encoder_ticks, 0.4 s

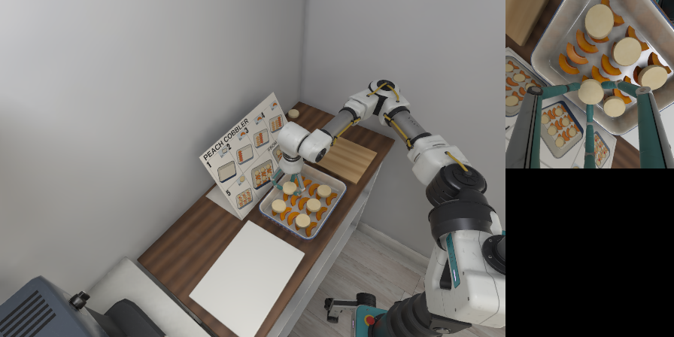R joints 99 67 -89 129 89 -97 -18, 493 -316 68, 3 -10 -99, 20 98 -9, 47, tips 0 -28 199, 28 16 199, -26 15 199. Torso joints 286. Base. Camera 404 347 989, 21 -60 -77, -97 -24 -7
3172,2816,1037,3511,3063,944,1844,47,0,-28,199,28,16,199,-26,15,199,286,0,0,2048

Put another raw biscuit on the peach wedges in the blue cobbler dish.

3141,2818,1023,3512,3026,971,1844,33,0,-18,197,14,8,195,-12,6,195,286,0,0,2048
